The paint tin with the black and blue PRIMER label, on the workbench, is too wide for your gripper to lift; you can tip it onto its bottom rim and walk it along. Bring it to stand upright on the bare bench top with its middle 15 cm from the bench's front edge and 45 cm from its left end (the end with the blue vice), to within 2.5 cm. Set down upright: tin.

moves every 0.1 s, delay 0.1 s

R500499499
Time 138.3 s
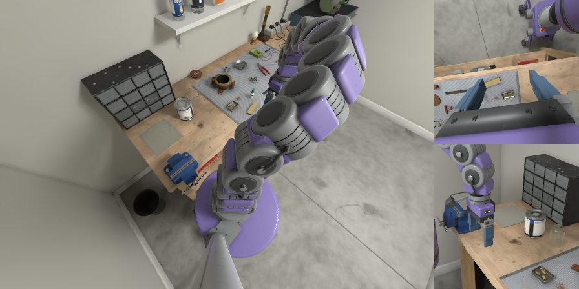C562 R567634381500600500428500430094e559543329

B495500500
B484500500
B475500500
B475500500
R499498498 B485500500
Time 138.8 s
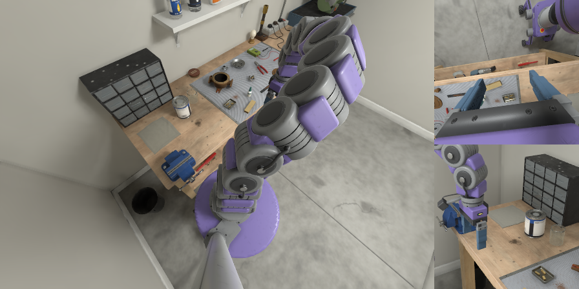C562 R567634381500600500428499430094e558543330

hold
hold
hold
hold
R489499503500504500489
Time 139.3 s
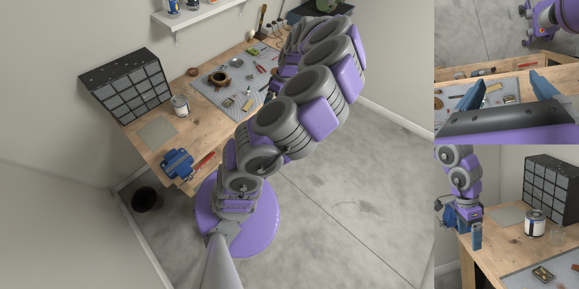C562 R567634381500600500428499430094e559543329

R476499508501509500500
R463500513501514499500
R454500517500519500500
R450501519500520500500
R449502519501520500500
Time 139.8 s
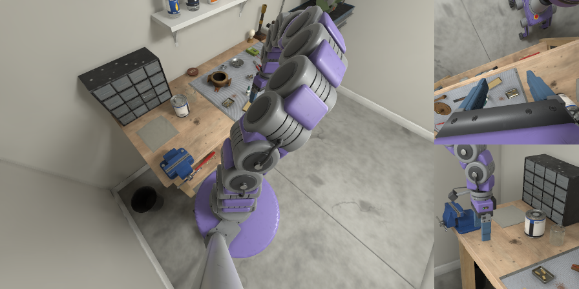C562 R549635388500600500413500450083e549542335

R450503518501520501500
R450504519501520501500
R450505520501520501500
R450506519501520501500
R450506518501520500500
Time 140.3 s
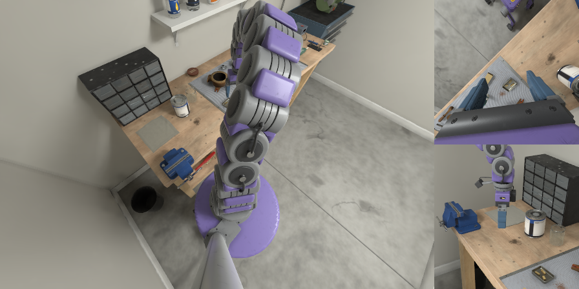C562 R522638400500600500401500486083e528542348

R450507518501520500500
R450508519501520501500
R450508519501520501500
R450510518501519501500
R450510519501519501500
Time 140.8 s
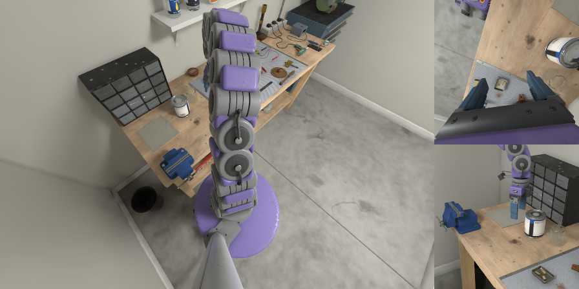C562 R495643410501600499403501524083e506548359

R452510518501520501500
R452511518501520500500
R451511518501519500500
R451513519502519501500
R452514518501519501500
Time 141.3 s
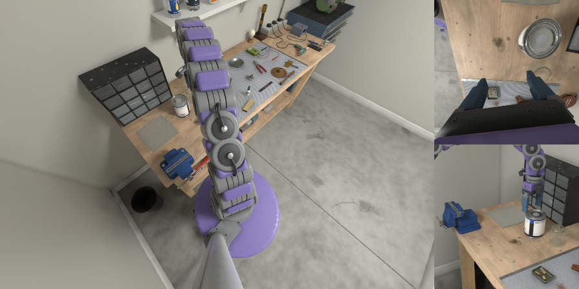C562 R468650421501600499419501558083e485560369

R454513517501519501500
R462511514501515500500
R474507510502511501500
R487502505502506501500
hold
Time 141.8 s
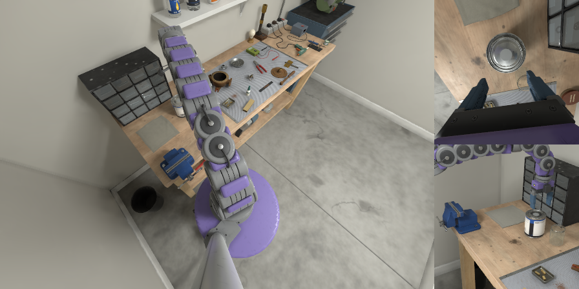C562 R448657429500600500438500578083e469576376

hold
hold
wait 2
R501498498
R501497497
hold
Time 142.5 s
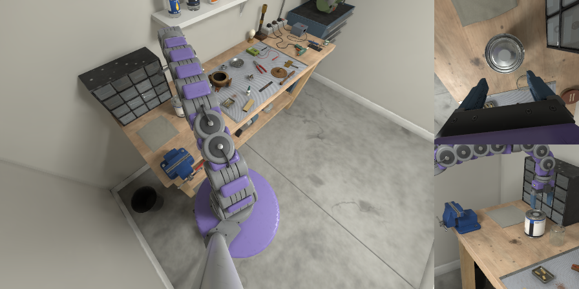C562 R448657429500600500438500579083e469576376

hold
hold
R500504500500501500500
R499511502499502500500
R499520504499502500500
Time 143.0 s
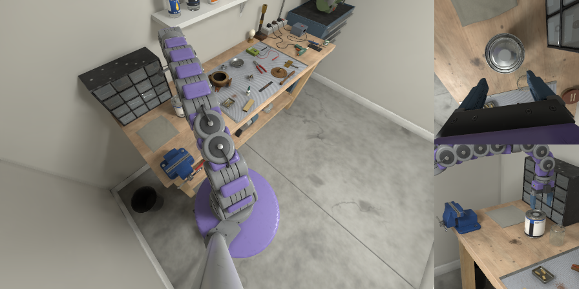C562 R448658430500600500439500579083e469576376

R499526504500502500500
R499522503
R499516501501501500500
R500511500
R500507499
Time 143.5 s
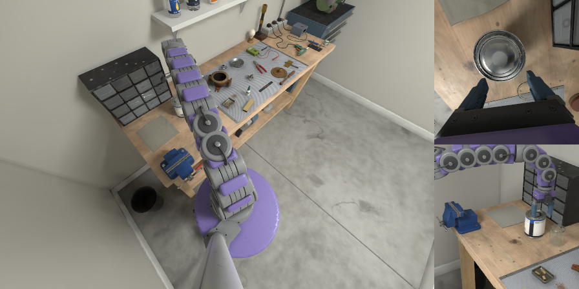C562 R448670431500600499441501581083e467586379

R500504499
R500504498
R500504498
R500504498
hold
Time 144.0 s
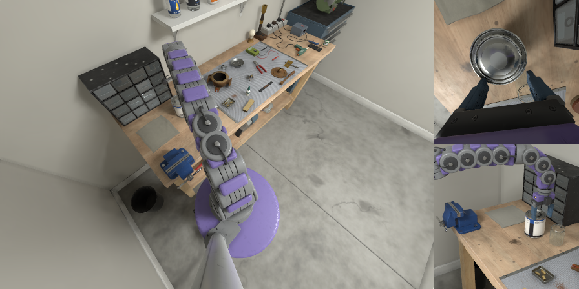C562 R447673432500600499441501581083e467588380

hold
R501506498
R503508498
R506508498
R508508497
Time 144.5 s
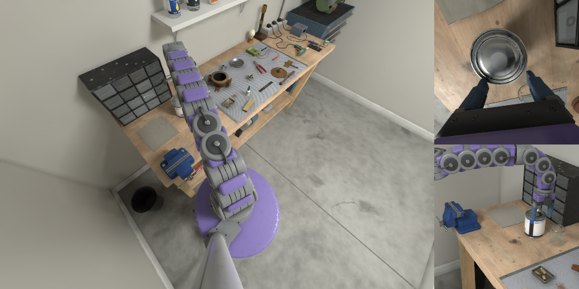C562 R448673432501600498441502581082e467589381

R510508497
R511508498
R510508498502496500500
R508509497502493500500
R504508497501489500500
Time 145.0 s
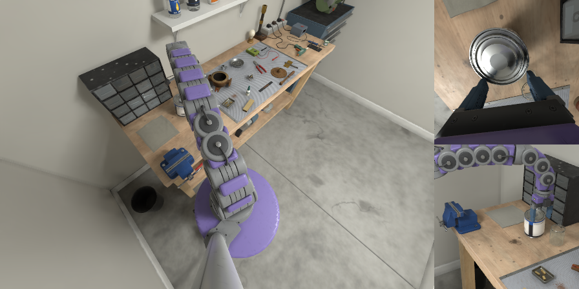C562 R452673431500600499439501579083e470587381

R500508499501485501500
R497507500502481501500
R495507498502478501500
R493507497502476501500
R492507496502474501500
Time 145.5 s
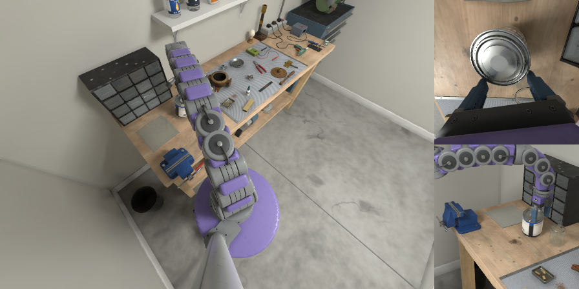C562 R451673431501600498416502555084e470587381

R492507495502473501500
R493507495501473501500
R493507494501472502500
R494507494501473502500
R494507492500473502500
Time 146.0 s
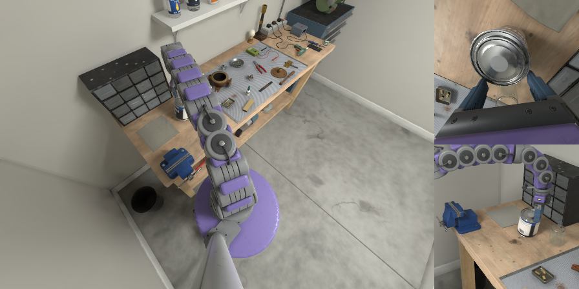C562 R447673428502600499400502507084e467586380

R494507492501472502500
R495507492501473503500
R497507490500473503500
R497507489499473502500
R498507489499473502500
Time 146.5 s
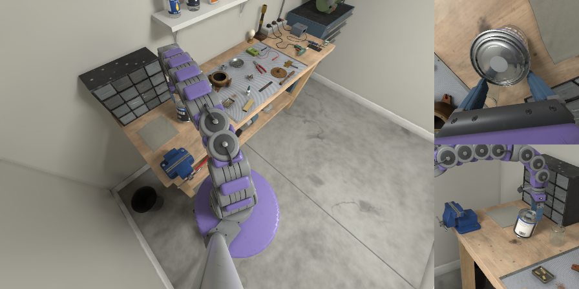C562 R444673424502600500409502458084e466583377

R499507490499473502500
R500507489499473502500
R501507489498473502500
R503506489498473502500
R503506490498473502500
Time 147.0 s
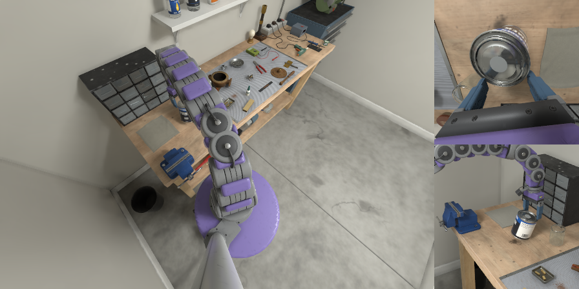C562 R443673420502600501442502419084e465580373

R504506490498473502500
R505506490497475501500
R506506491497477501500
R506506491497480501500
R507506491497483501500
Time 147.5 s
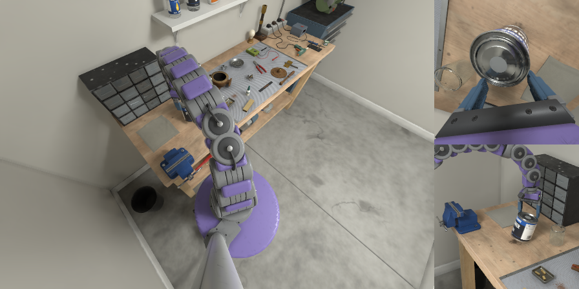C562 R445673416501600502485502401084e466577370

R507506491497487501500
R507505491497491501500
R507506491
R507506491
R507506490
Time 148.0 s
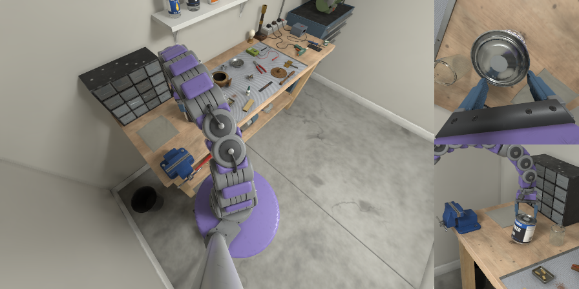C562 R449673413500600503501503400083e467573367

R506506491
R506506493
R506505495
R505504496
R505502497
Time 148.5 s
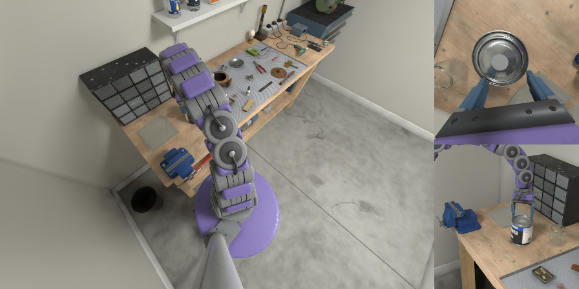C562 R451672409500600502501502400083e469571366

R505498499
R504495499
R503494500
hold
hold
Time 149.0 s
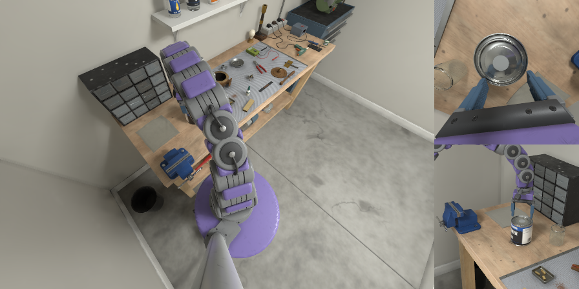C562 R452671408500600500501500400083e470569364

hold
R502495496500489500500
R504492493500477500500
R505491491500466500500
R506491489500457500500
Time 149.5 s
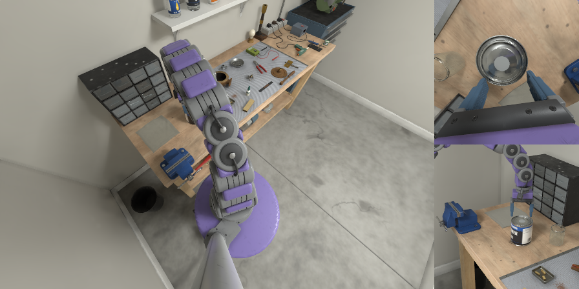C562 R454669406500600500525500403083e471568363

R506493489500452500500e501493492
R507495489500451500500e501495493
R508500488500451499500e502497496
R507504488500453499500e504499498
R505506490500461500500e503502500
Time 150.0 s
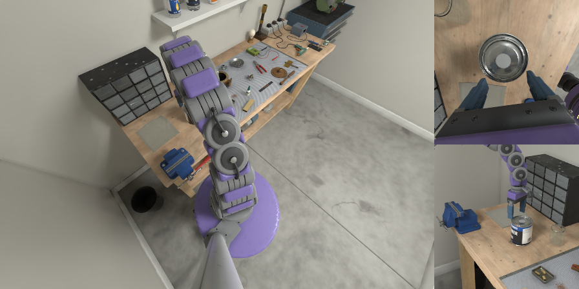C562 R457668400500600500592500460083e473563359

R504506494500473500500e502503501
R502506496500486500500
R501505497
R501505498
R501504499500500500500
